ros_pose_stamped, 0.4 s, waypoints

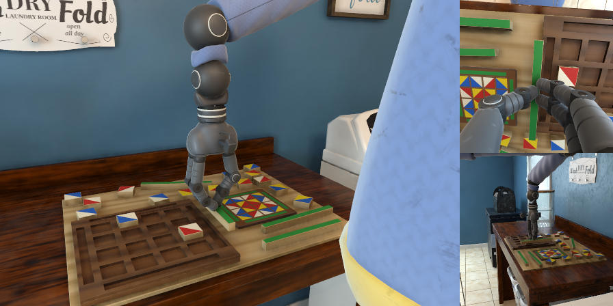R 624 -113 990, 0 -2 -100, 25 97 -2, 0, tips 0 -8 176, 15 9 177, -15 9 178. Base. Camera 76 325 1310, 72 -63 -29, -66 -75 1
pose: {position: {x: 0.6239, y: -0.1130, z: 0.9896}, orientation: {x: 0.126, y: 0.992, z: -0.010, w: 0.002}}
gripper: {position: 0.0000}
thumb: {thumb_x: 0.0000, thumb_y: -0.0081, thumb_z: 0.1760}
index: {index_x: 0.0152, index_y: 0.0092, index_z: 0.1774}
middle: {middle_x: -0.0152, middle_y: 0.0090, middle_z: 0.1776}
base: {forward: 0.0000, left: 0.0000, turn_left: 0.000}

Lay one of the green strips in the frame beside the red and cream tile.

pose: {position: {x: 0.6179, y: -0.0877, z: 0.9727}, orientation: {x: 0.126, y: 0.992, z: -0.008, w: 0.001}}
gripper: {position: 0.0001}
thumb: {thumb_x: 0.0000, thumb_y: -0.0021, thumb_z: 0.1733}
index: {index_x: 0.0152, index_y: 0.0053, index_z: 0.1756}
middle: {middle_x: -0.0152, middle_y: 0.0043, middle_z: 0.1757}
base: {forward: 0.0000, left: 0.0002, turn_left: 0.000}
